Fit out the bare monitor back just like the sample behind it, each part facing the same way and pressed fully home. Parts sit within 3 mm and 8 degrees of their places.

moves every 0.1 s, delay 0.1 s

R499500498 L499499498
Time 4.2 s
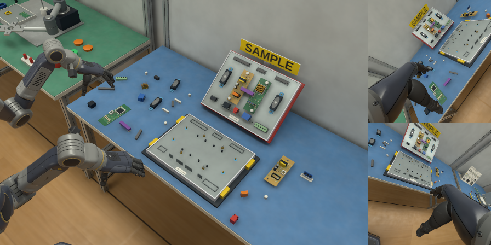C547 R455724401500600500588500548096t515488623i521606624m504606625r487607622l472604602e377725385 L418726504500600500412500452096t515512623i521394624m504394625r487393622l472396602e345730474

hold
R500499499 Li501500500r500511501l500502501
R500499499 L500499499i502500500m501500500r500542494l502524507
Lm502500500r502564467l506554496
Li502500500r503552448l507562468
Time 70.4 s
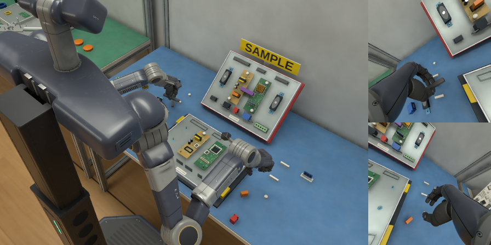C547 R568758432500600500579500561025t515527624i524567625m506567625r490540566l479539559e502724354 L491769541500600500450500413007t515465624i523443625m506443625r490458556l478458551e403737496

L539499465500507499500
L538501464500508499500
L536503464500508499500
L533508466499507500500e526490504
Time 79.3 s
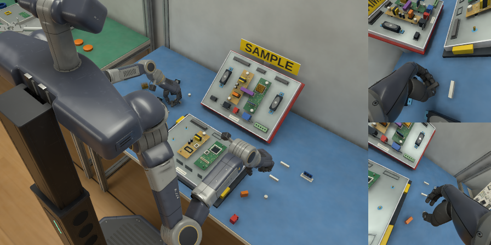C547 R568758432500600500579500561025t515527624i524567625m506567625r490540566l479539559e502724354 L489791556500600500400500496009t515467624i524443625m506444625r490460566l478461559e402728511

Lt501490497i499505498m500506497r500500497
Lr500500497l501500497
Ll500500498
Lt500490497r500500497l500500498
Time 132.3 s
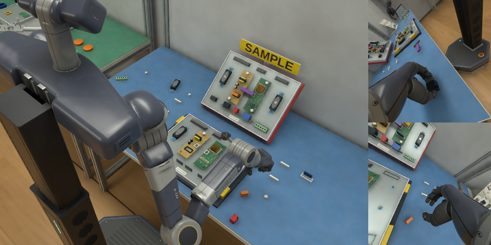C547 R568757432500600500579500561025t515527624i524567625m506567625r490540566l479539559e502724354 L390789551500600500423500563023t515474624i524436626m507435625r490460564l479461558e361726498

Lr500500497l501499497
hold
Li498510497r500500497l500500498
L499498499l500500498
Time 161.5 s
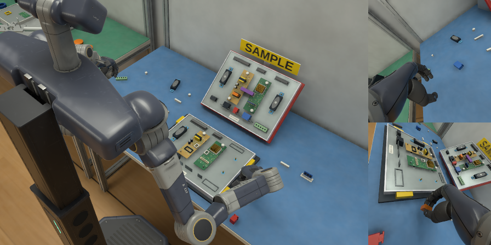C547 R563778428500600500480500598009t515535625i524558626m506559626r490541557l479540552e512721356 L416758561500600500453500412040t515481624i524426625m507426625r490460566l479461559e388743473

R498450516500504500500r500501499e514485496
R498453522500505500500e517486500
R496460530500507500500e519489505
R494467537500510500500e520492510
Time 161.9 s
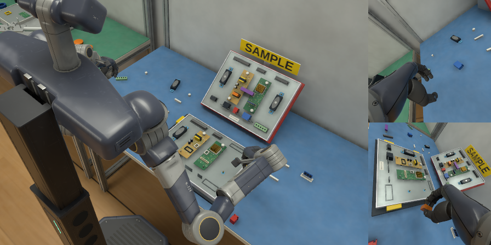C547 R563756435500600500486500599009t515535625i524558626m506559626r490542556l478541551e517714354 L416758561500600500453500412040t515481624i524426625m507426625r490460566l479461559e388743473

R490479543501513500500e517497515
R485491546501515500500
R478497546501517500500
R472499544500518500500
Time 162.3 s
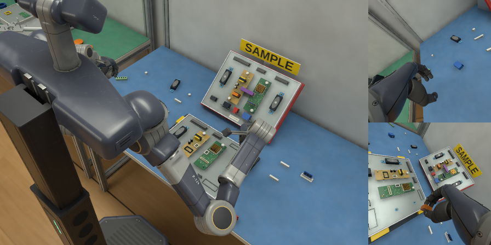C547 R558747453500600500505500600009t515535625i524558626m506559626r490542556l478541551e525712361 L416758561500600500453500412040t515481624i524426625m507426625r490460566l479461559e388743473

R465499538500518500500
R460500532501518500500
R455500525501518500500e497517525
R452501519500517500500
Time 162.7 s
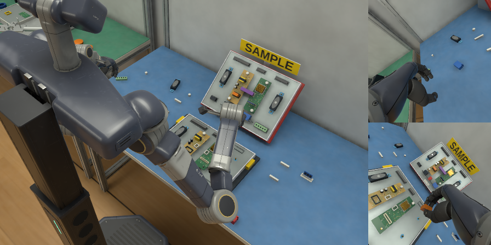C547 R544747471500600500532500595009t515535625i524558626m506559626r490542556l478541551e527718372 L416758561500600500453500412040t515481624i524426625m507426625r490460566l479461559e388743473

R452507512500516499500
R452514507500515499500
R457524503500513500500e476521512
R464533500500510500500e476517503
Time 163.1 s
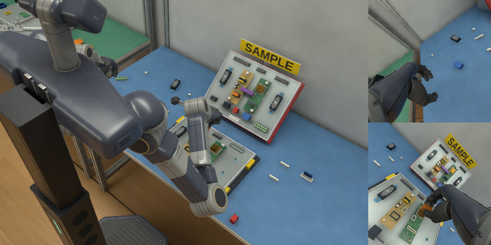C547 R522750477500600500554500584009t515535625i524558626m506559626r490542556l478541551e521728382 L416758561500600500453500412040t515481624i524426625m507426625r490460566l479461559e388743473

R473538498500507500500e481511496
R482540498500504500500
R491536499500502500500
R497529499
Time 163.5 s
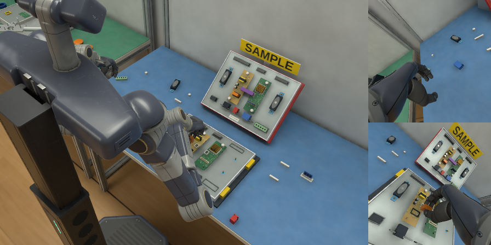C547 R509766476500600500563500578009t515535625i524558626m506559626r490542556l478541551e512733381 L416758561500600500453500412040t515481624i524426625m507426625r490460566l479461559e388743473

R499519498
R500511498
R500504499
hold
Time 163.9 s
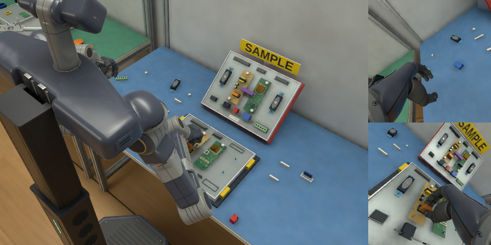C547 R509776476500600500564500577009t515535625i524558626m506559626r490542556l478541551e512732379 L416758561500600500453500412040t515481624i524426625m507426625r490460566l479461559e388743473

hold
hold
R499500499501500500500
R499501500501501499500
R500501500501501499500
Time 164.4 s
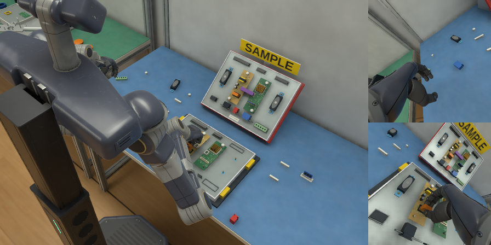C547 R509776476500600501564499577009t515535625i524558626m506559626r490542556l478541551e512732379 L416758561500600500453500412040t515481624i524426625m507426625r490460566l479461559e388743473

R499501499
R500501499501501499500
R500502499
R499503499501500500500
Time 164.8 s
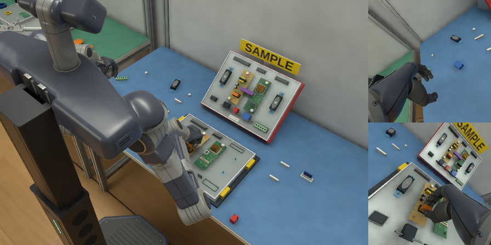C547 R509777477502600502565498576009t515535625i524558626m506559626r490542556l478541551e512733379 L416758561500600500453500412040t515481624i524426625m507426625r490460566l479461559e388743473

R500504499
R500504499
R500504499
hold
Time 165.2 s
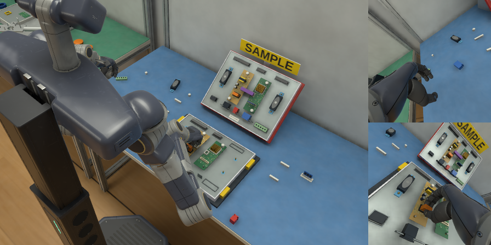C547 R509779476501600503565497576009t515535625i524558626m506559625r490542556l478541551e512732378 L416758561500600500453500412040t515481624i524426625m507426625r490460566l479461559e388743473

hold
hold
R499504499t501514495i498492497m500494497r500501500
R500507499t502523491i497488495m499490495r500501501l500500501
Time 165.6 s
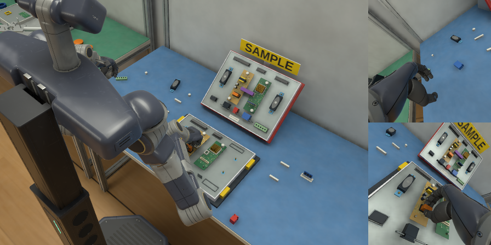C547 R509779477501600503565497576008t515535625i524558626m506559625r490542556l478541551e512732378 L416758561500600500453500412040t515481624i524426625m507426625r490460566l479461559e388743473

R500509499t503529488i497485494m499488494r500501500
R500512499t504529488
R500513499m500488495l500500499
R500513498
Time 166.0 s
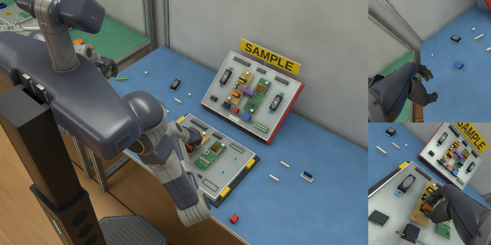C547 R508780477502600504565496576007t514535624i523557625m506558624r490543556l478541552e512732378 L416758561501600500453500412040t515481624i524426625m507426625r490460566l479461559e388743473

R500513499
R500513499
hold
R500511499
R500508499
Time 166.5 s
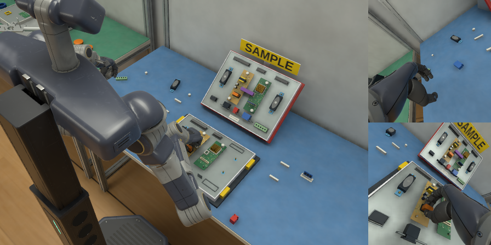C547 R509780477502600504565496576007t514535624i524556625m507557624r490543556l478541551e512732378 L416758561501600500453500412040t515481624i524426625m507426625r490460566l479461559e388743473

R500504499
R500501499
R499498499
R499498499
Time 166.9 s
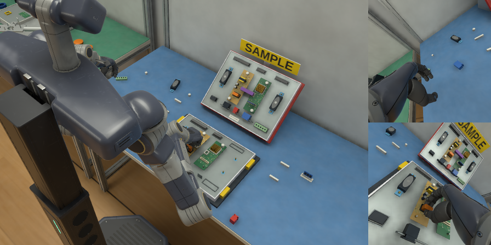C547 R509780477501600503565497576007t514535624i524557625m507558625r490543556l478541551e512732378 L416758561500600500453500412040t515481624i524426625m507426625r490460566l479461559e388743473

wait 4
Rt503522492i498489496m498490496
Rt501508498i499496499m499497499
Rt500499500i500501500m500501500
Rt500498500i500502500m501502500
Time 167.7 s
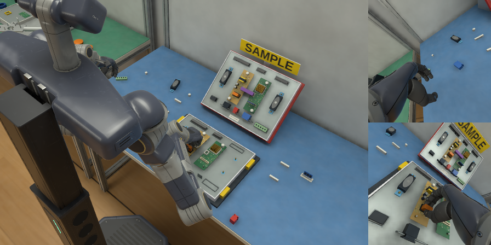C547 R509780477501600503565497576009t514534625i524557626m506558625r490543556l478541551e512732378 L416758561500600500453500412040t515481624i524426625m507426625r490460566l479461559e388743473

Rt500497500i500503500m501503500
Rt500497500i500504500m501504500
Rt501496500i500505500m500505500r500499502l501499504
Rm499503500r500498506l501499503
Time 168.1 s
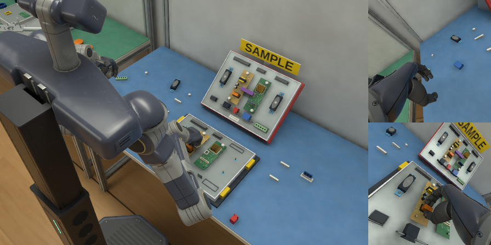C547 R508780477501600503565497576016t514531625i524561626m508562625r490543556l478541551e512732378 L416758561500600500453500412040t515481624i524426625m507426625r490460566l479461559e388743473

Rt501499500r500499504l501498506
Rl500499503
Rr500498503l500500503
Rr500498504l500500502
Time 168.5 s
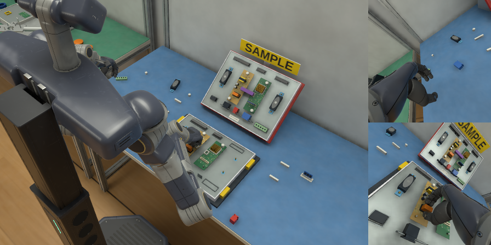C547 R508780477501600503565497576020t515529625i524564626m507564625r490541561l478539556e512732378 L416758561500600500453500412040t515481624i524426625m507426625r490460566l479461559e388743473

hold
Rr500500502l500500502
Rl501500501
R500498499r500501501l501500501
R500493499
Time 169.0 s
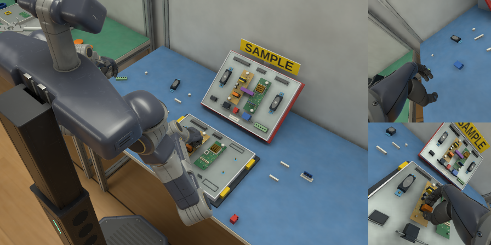C547 R508780477501600502565497576020t515529625i524564626m507564625r490540565l479539559e512732378 L416758561500600500453500412040t515481624i524426625m507426625r490460566l479461559e388743473

R499487499500499500500t500498500i500502500m500502500
R495481501500496500500
R490477504500492500500
R486483507500487500500
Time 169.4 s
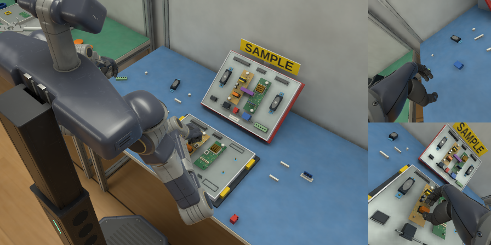C547 R507773477501600503561497579024t515527625i524566626m507566625r490540566l479539559e513732379 L416758561500600500453500412040t515481624i524426625m507426625r490460566l479461559e388743473

R483492508500483500500
R481497509500481500500
R481499509500481500500
R481500509500482500500
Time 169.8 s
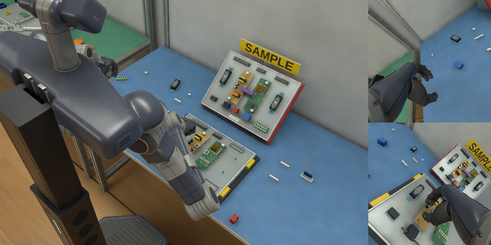C547 R499769481501600502539498592024t515527625i524566626m507566625r490540566l479539559e517730382 L416758561500600500453500412040t515481624i524426625m507426625r490460566l479461559e388743473

R482499509500482500500
R481499509500482500500
R481499508501482500500
R481500508500482500500
